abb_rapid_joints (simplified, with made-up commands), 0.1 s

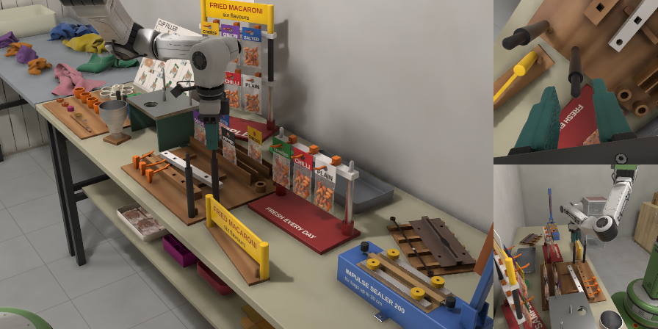R joints -67 56 110 127 -52 -97 -34, 594 -46 206, 0 0 -100, 49 87 0, 36. Torso joints 593. Base. Camera 41 -1386 882, 39 80 -46, 90 -44 -2
MoveAbsJ [-67.3,55.9,109.6,127.1,-51.5,-96.9,-34.1], v10, fine, tool0;
g_MoveTo 35.7;
Set_torso [592.7];
Set_base [0.0,0.0,0.0];

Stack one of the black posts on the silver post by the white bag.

MoveAbsJ [-68.9,54.6,113.4,123.7,-48.6,-92.7,-32.0], v200, fine, tool0;
Set_base [0.1,0.0,0.0];
